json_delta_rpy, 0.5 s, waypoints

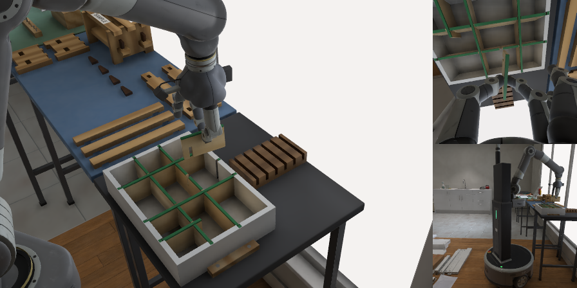R 525 -177 174, 6 6 -100, 68 73 8, 0, tips 0 -11 175, 30 94 176, 0 10 177, -30 108 170. Base. Camera -211 -563 800, 70 34 -62, 39 -92 -6

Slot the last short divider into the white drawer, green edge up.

{"arm": {"position": {"x": -9.1, "y": 10.6, "z": -36.9}, "rotation": {"roll": 0.6, "pitch": -0.4, "yaw": 10.9}, "thumb": {"thumb_x": 0.0, "thumb_y": 27.1, "thumb_z": -16.3}, "index": {"index_x": 0.0, "index_y": 0.1, "index_z": -0.1}, "middle": {"middle_x": 0.0, "middle_y": -44.0, "middle_z": -29.0}, "ring": {"ring_x": 0.0, "ring_y": 0.4, "ring_z": -0.7}}}
